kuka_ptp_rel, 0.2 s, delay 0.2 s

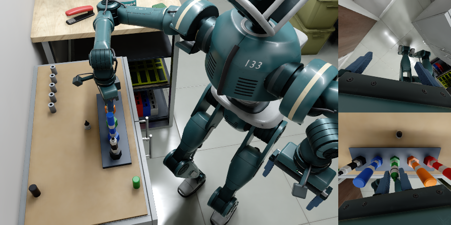R joints 70 68 -68 121 -95 96 72, 379 -290 136, 0 0 -100, -35 -94 0, 24. L joints -2 111 23 129 -61 92 -136, 298 320 276, 0 0 -100, 0 -100 0, 110. Torso joints 374. Base. Camera 751 322 939, -48 -43 -77, -70 71 4

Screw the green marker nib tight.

R: PTP_REL {A1 -0.26, A2 -0.22, A3 0.35, A4 -0.03, A5 -0.17, A6 0.35, A7 -24.21}
L: PTP_REL {A1 0.04, A2 -0.05, A3 -0.03, A4 0.01, A5 -0.03, A6 0.03, A7 -0.01}
